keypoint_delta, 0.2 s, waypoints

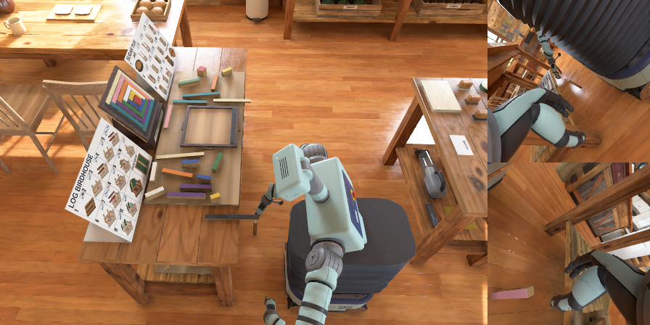R 65 1769 935, -27 96 12, -58 -6 -81, 45, tips 12 10 105, 18 68 105, 3 68 105. L 99 1603 374, -14 99 4, -2 4 -100, 39, tips 12 -13 104, 18 -65 106, 3 -65 106. Base. Camera 2048, -1 80 60, 100 1 0

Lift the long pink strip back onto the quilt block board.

R495519497516499506497500510t500500500i500500500 L500500500500500504500500495t500499500
